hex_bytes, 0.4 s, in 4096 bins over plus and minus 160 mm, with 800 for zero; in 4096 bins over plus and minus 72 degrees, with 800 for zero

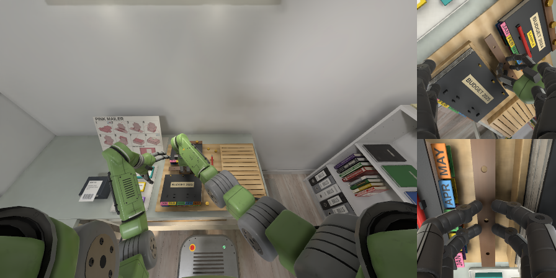R -135 786 413, -1 100 1, 1 1 -100, 11, tips 19 -12 145, 18 14 145, -18 14 146, -18 -15 146. L -257 641 336, 21 93 30, 53 -37 76, 126, tips 18 74 147, 18 -74 147, -18 -74 147, -18 74 147. Base. Camera 861, 0 77 63, 100 0 0

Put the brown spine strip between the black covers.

7FC90E4F5800800800FFF800800800800800800800800800800800800800800800800800800000800800800800800800800800800800800800800800800
